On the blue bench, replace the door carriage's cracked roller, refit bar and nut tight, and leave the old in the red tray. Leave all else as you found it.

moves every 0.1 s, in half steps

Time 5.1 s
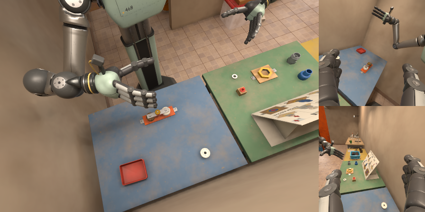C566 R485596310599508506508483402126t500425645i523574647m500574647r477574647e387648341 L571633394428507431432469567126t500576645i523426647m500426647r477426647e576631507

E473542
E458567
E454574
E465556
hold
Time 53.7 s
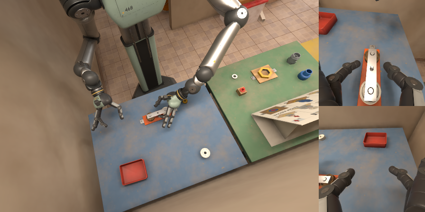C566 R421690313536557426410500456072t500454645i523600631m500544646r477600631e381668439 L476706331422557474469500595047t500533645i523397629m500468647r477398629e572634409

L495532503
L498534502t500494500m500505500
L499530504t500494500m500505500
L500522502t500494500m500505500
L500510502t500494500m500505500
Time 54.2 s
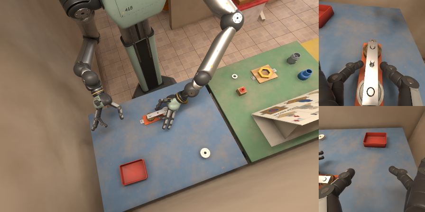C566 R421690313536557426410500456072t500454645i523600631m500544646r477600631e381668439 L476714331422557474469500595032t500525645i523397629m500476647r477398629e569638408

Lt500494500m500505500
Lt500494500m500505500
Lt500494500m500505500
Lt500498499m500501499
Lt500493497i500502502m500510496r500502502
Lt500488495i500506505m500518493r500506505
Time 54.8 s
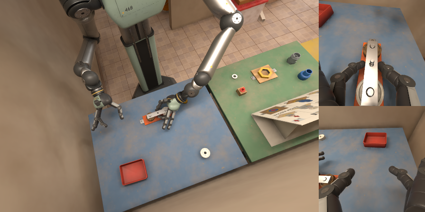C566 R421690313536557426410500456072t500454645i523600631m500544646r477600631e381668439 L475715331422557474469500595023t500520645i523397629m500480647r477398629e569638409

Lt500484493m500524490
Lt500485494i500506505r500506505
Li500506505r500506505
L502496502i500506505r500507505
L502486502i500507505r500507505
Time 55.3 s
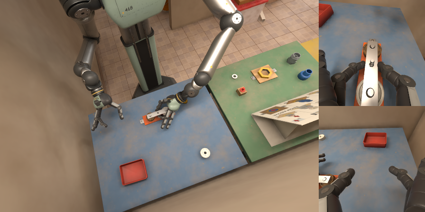C566 R421690313536557426410500456072t500454645i523600631m500544646r477600631e381668439 L475715331422557474469500595020t500519645i523406636m500481646r477406637e569638409

L500470502i500506504r500507504
L500454502r500507504e517476497
L505444503500498500500i500504502r500506504e524470503
L530434512500490498500i500504502r500507503e542466523
R505498505500498502500 L558434524503482495500i500504502
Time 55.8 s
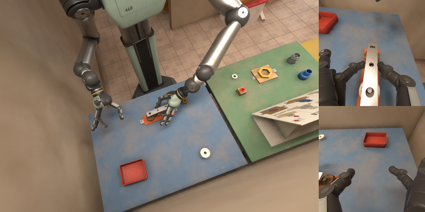C566 R421690313536557426410500456072t500454645i523600631m500544646r477600631e381668439 L476705332423558473467500594020t500519645i523413641m500481646r477415642e575632411

R528502514505488507500 L585450534503470495500i500505503r500502501
R553508521509474514500 L598468539503460495500i500505502r500503501
R572512525512456519500 L604482540503454495500
R580514527516444520500 L604488540500452498500e547482606
R585520532515442517500 L602490538498452502500i500503501
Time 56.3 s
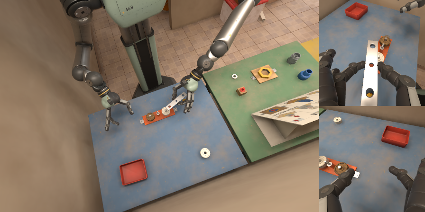C566 R437693318547568444427494431072t500454645i523600631m500544646r477600631e369669422 L505695341442563448433500574020t500519645i523420644m500481646r477422645e591626437

R593526536512448513500 L602490538495454503500
R600534541507468508500 L596490539493460505500
R596544540 L586492536493468505500
R569548533 L566492528493480503500
R537546518 L545494518496490501500
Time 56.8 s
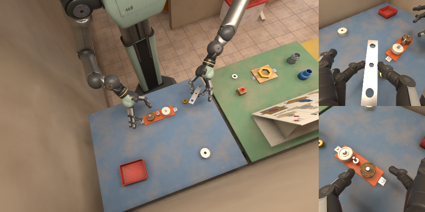C566 R459702327554574461447494415072t500454645i523600631m500544646r477600631e376673413 L528693349460559430413500550020t500519645i523422645m500481646r477422645e596622461

R513532507 L521496508
L504496501500498500500
hold
L496498499
L498498502
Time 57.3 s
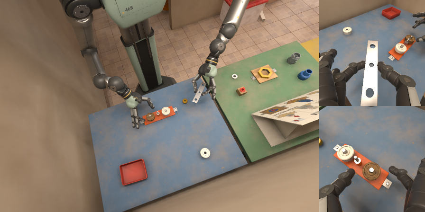C566 R462708328554574461447494415072t500454645i523600631m500544646r477600631e378674417 L532693350462558428411500547020t500519645i523422645m500481646r477422645e596621464

hold
hold
L496498501
hold
hold
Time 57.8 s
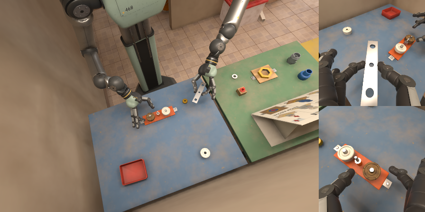C566 R462708328554574461447494416072t500454645i523600631m500544646r477600631e378674417 L532693350462558428412500547020t500519645i523422645m500481646r477422645e596621463

hold
R502512498t500503500i500503498m500496500r500503498
R505524495t500504500m500495500
R505532495t500504500m500495500
R503534496t500505500m500495500
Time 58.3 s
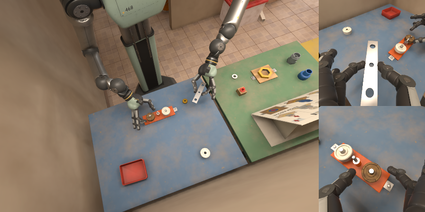C566 R463711327555574461447494415067t500456645i523602630m500540646r477602630e380674418 L532693350462558428412500547020t500519645i523422645m500481646r477422645e596621463

R500532500t500505500m500495500
R498522502m500495500
R498510502t500505500m500495500
Rt500505500m500495500
R498500502t500505500m500495500
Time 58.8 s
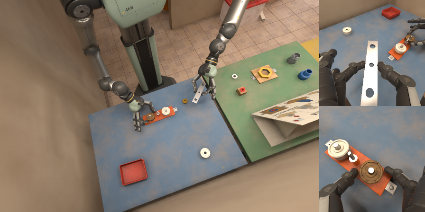C566 R464717327555574461447494415053t500463645i523603629m500533647r477603629e381674420 L532693350462558428412500547020t500519645i523422645m500481646r477422645e596621463

Rt500505500m500495500
Rt500505500m500495500
Rt500501500m500495500
Rt500505499i500499501m500493499r500499501
Rt500509498i500494505m500486496r500494505
Rt500514497m500480494
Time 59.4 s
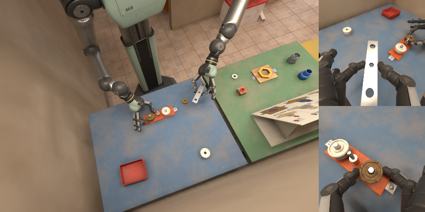C566 R463717327554574461447494416045t500466645i523602630m500529647r477601630e381674420 L532693350462558428412500547020t500519645i523422645m500481646r477422645e596621463

Ri500494505r500494505
Rt500515496i500494505m500480494r500494505
Ri500494505r500494505
Ri500493505r500493505
Rt500514497i500493504r500494504
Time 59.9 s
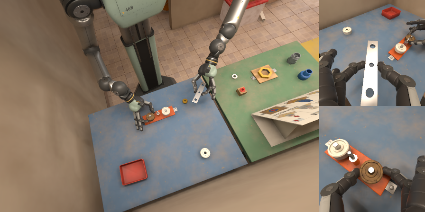C566 R464717327554574461447494415044t500467645i523594637m500529646r477594637e381674420 L532693350462558428412500547020t500519645i523422645m500481646r477422645e596621463

hold
Ri500495503r500496503
Ri500493504r500496503
hold
R498492502r500501499
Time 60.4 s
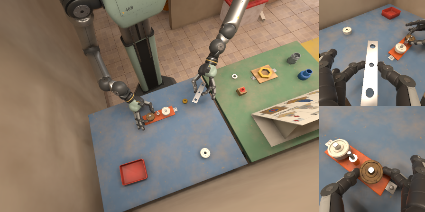C566 R464717327554574461447494415044t500467645i523583643m500529646r477586642e381674420 L532693350462558428412500547020t500519645i523422645m500481646r477422645e596621463

R498478502
R498460502
R498444502
R492436480500502500500
R485438446502506502500
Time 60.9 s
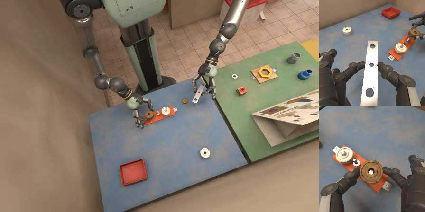C566 R463706326554574460446494416044t500467645i523581644m500529646r477584643e380674414 L532693350462558428412500547020t500519645i523422645m500481646r477422645e596621463

R478454412503512505500i500498500
R472476390503516505500
R468494381501520504500
R468500379501524504500i500499501
R469500383501526504500
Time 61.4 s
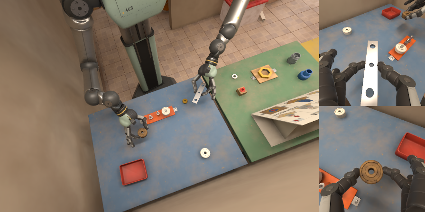C566 R456701296544577454433493426044t500467645i523579644m500529646r477584643e384674388 L532693350462558428412500547020t500519645i523422645m500481646r477422645e596621463

R471500384499526506500
R470504381497526505500
R470506381497524504500e510478433
R469506385497522504500e506474434
R470510391495520503500e507472436
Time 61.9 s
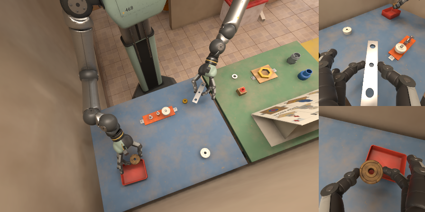C566 R448702264530578445419490442044t500467645i523578645m500529646r477584643e388669369 L532693350462558428412500547020t500519645i523422645m500481646r477422645e596621464

R476518411496514501500e507474448
R484524441496508501500
R489522467498506502500
hold
hold
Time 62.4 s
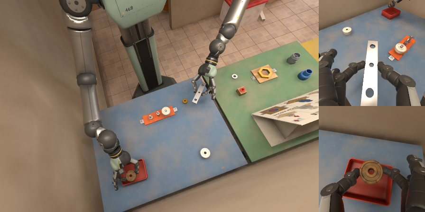C566 R444707249524578442415488449044t500467645i523578645m500529646r477584643e390665361 L532693350462558428412500547020t500519645i523422645m500481646r477422645e596621464

hold
hold
R500500502
hold
hold
hold
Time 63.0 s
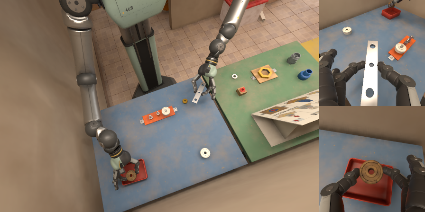C566 R444708249524577441415488449044t500467645i523578645m500529646r477584643e390665361 L532693350462558428412500547020t500519645i523422645m500481646r477422645e596621464

R499500504495484497500
R497504505489470494500
R492516507493478494500
R494528507
R499542504500498500500
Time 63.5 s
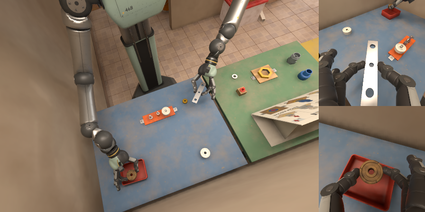C566 R443711250535574442422488438044t500467645i523578645m500529646r477584643e386665362 L532693350462558428412500547020t500519645i523422645m500481646r477422645e596621464

R502548502
R500538502
R499524504
R497510504
hold
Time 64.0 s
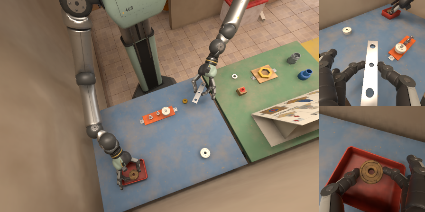C566 R444720250535574442423488438044t500467645i523578645m500529646r477584643e387666363 L532693350462558428412500547020t500519645i523422645m500481646r477422645e596621464

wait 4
R500496500
hold
hold
hold
Rt500507499m500489498r500502499
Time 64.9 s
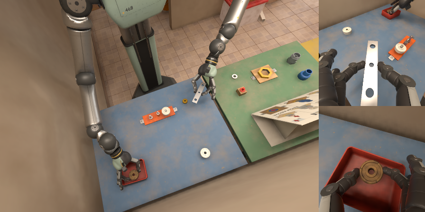C566 R444720250535574442423488438044t500467645i523578645m500529646r477584643e388666363 L532693350462558428412500547020t500519645i523422645m500481646r477422645e596621464

R498496502500498500500t500501500m500499500r500501500
Rt500499500m500501500
hold
Rt500499500m500500499
Rt500499500i500502499m500501500
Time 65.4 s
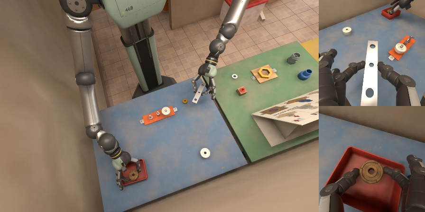C566 R444720250535574443423488437048t500466645i523578645m500531647r477584643e387666363 L532693350462558428412500547020t500519645i523422645m500481646r477422645e596621464

R500496502t500495500i500506497m500506500r500504498
R500492502t500494500i500514492m500507500r500511493
R500482502t500496500i500517490m500505500r500513491
R499468504498502500500t500499500i500516489m500502500r500508494
R499452504i500511492e491494494
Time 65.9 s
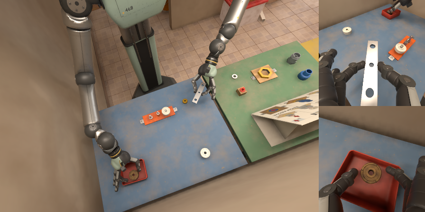C566 R444715250535574442423488438058t500461645i523597634m500537647r477595635e387666363 L532693350462558428412500547020t500519645i523422645m500481646r477422645e596621464

R505440505r500506495
R534436511500498498500r500507494
R569444521500496498500i500504496
R594462528498494498500
R608482533497492495500i500503497
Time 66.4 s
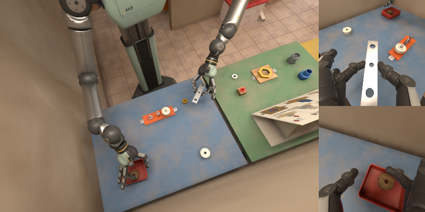C566 R460702254538573443424488435058t500462645i523599632m500537647r477602629e391666362 L532693350462558428412500547020t500519645i523422645m500481646r477422645e596621464

R611498536497490495500i500503498e543508499
R610500533497488495500i500502498e542506495
R608502533497488493500i500504497e544504495
R609504535497490493500i500502498e546504497
R608502533495490493500
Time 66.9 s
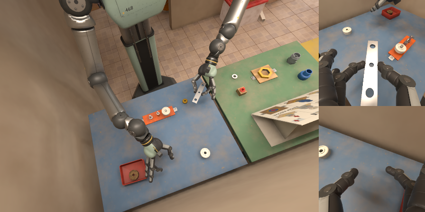C566 R487703262546569445430490429058t500462645i523603629m500537647r477603629e403668362 L532693350462558428412500547020t500519645i523422645m500481646r477422645e596621464

R608502533495490493500
R610502533495490493500i500502498
R609502535495490495500
R605506534495490495500e555490493
R607510535495490493500e559486492
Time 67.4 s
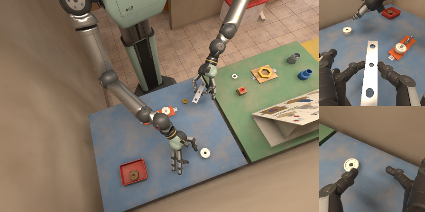C566 R520705272556564447437491423058t500462645i523600631m500537647r477603629e418668361 L532693350462558428412500547020t500519645i523422645m500481646r477422645e596621464

R596522528495494495500e562486495
R581534525496496497500e560488498
R553542519496496497500i500503497e545490499
R523540509
R504526503
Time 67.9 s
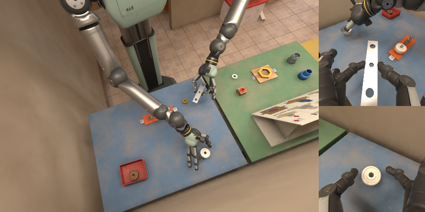C566 R536715276559561448440490421058t500462645i523600631m500537647r477603629e430665361 L532693350462558428412500547020t500519645i523422645m500481646r477422645e596621464

hold
hold
hold
R499506504t500498500m500502500
R500516502t500497500
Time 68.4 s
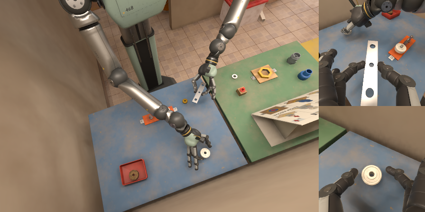C566 R537716277559561448440490421059t500461645i523600631m500537647r477603629e431665361 L532693350462558428412500547020t500519645i523422645m500481646r477422645e596621464

R498530502
R496536501m500502500
R496524501m500501500
hold
hold
hold
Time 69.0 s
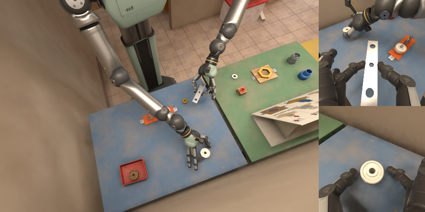C566 R537722276559561448440490421062t500459645i523600631m500539646r477603629e433665361 L532693350462558428412500547020t500519645i523422645m500481646r477422645e596621464

hold
hold
R496500501
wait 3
Rt500503500i500502498m500497500
Rt500505500m500495500
R496498499500498500500
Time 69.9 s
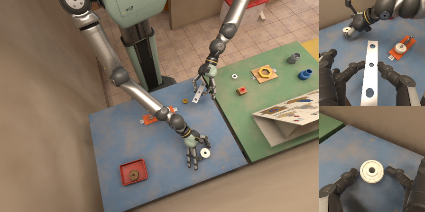C566 R536722276559561448440491421058t500461645i523600632m500536647r477603629e433665361 L532693350462558428412500547020t500519645i523422645m500481646r477422645e596621464

Rt500505500m500495500
Rt500505500i500503497m500495500
Rt500505500m500495500
Rt500505500m500495500
Rt500505500m500495500
Rt500503499m500496499
R498494502t500507498i500501499m500488497r500497503
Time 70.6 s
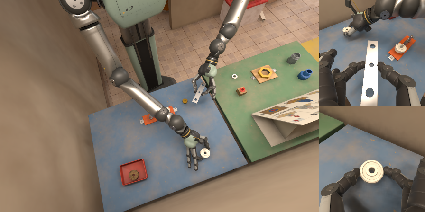C566 R536722276560561448441490420046t500467645i523599632m500531647r477603629e432664361 L532693350462558428412500547020t500519645i523422645m500481646r477422645e596621464

R498478502500502500500t500512497i500498502m500481495r500494505
R493458505t500513497i500495504m500480494r500494505
R471442521t500514497i500494505m500480495r500494505
R445438538i500494504r500494505e430528520
R421450553500498498500i500495503r500494505e410532530
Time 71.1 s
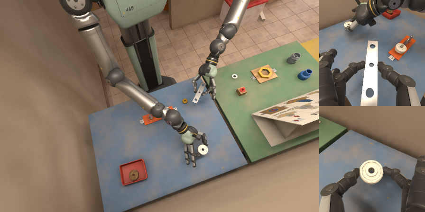C566 R531712280559562448440490421044t500468645i523593638m500529646r477596635e423669364 L532693350462557428412500547020t500519645i523422645m500481646r477422645e596621464

R407464564500496498500i500497502r500494504e399532544
R399478571500494500500e397526552
R399484571500494500500i500502498r500497502e399516554
R397486572m500480494r500495503e396508556
R399486571500496500500e397498554
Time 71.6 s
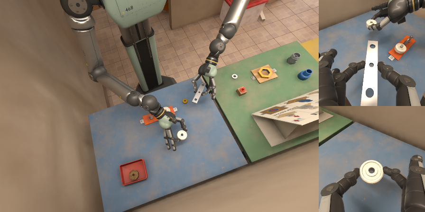C566 R507705296561561450442490419044t500468645i523586642m500529646r477589640e395675378 L532693350462558428412500547020t500519645i523422645m500481646r477422645e596621464

R395486572500494500500
R395486572
R397488572500496500500r500498501
R399490573500494500500
R404500568e399448552
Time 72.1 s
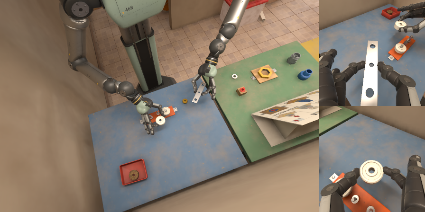C566 R480702316563561452446490417044t500468645i523584643m500529646r477585642e366668395 L532693350462558428412500547020t500519645i523422645m500481646r477422645e596621464

R414512562r500498501
R440522543500498498500
R464526525
R484522509r500498501
R495514503
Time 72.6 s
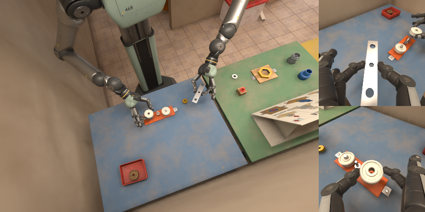C566 R463706327564561453447491416044t500468645i523584643m500529646r477583643e352659405 L532693350462558428412500547020t500519645i523422645m500481646r477422645e596621463

R500506502
hold
hold
hold
R500500502
hold
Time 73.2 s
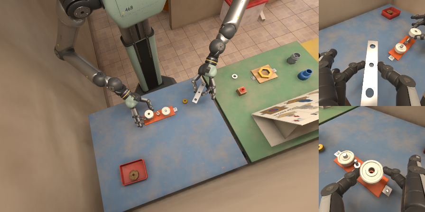C566 R463708327564561453447491416044t500468645i523584643m500529646r477581644e353659405 L532693350462558428412500547020t500519645i523422645m500481646r477422645e596621463

hold
R500498502
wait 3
R500504502
R500508502
R500508502
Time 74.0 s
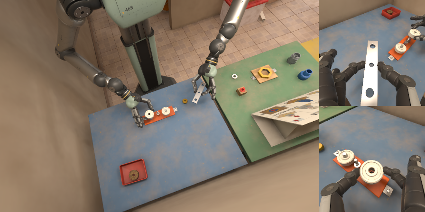C566 R463709328564561453447491416044t500468645i523584643m500529646r477581644e353660406 L532693350462558428412500547020t500519645i523422645m500481646r477422645e596621463

R500506500
R500508500
R498510502
R498510502
R500510502
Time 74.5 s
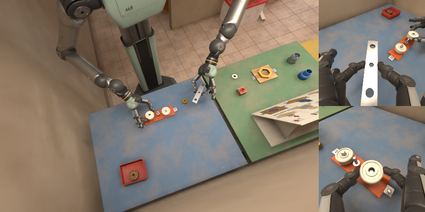C566 R463712327564561453447491416044t500468645i523584643m500529646r477581644e354661406 L532693350462558428412500547020t500519645i523422645m500481646r477422645e596621463

R500510502
R498510502
R498510502
R500510502
R500510502
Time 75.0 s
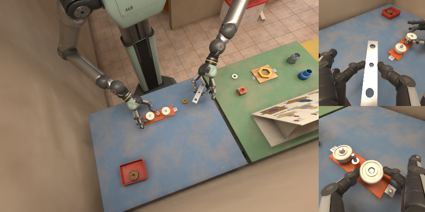C566 R463715327564561453447491416044t500468645i523584643m500529646r477581644e355661407 L532693350462558428412500547020t500519645i523422645m500481646r477422645e596621463

R500510502
R498510502
R498510502
R500510502
R500508502
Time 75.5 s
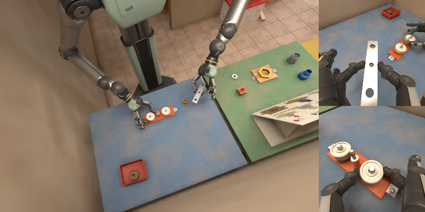C566 R464718327564561453447491416044t500468645i523584643m500529646r477581644e356662407 L532693350462558428412500547020t500519645i523422645m500481646r477422645e596621463

R498506502
hold
R500498502
hold
hold
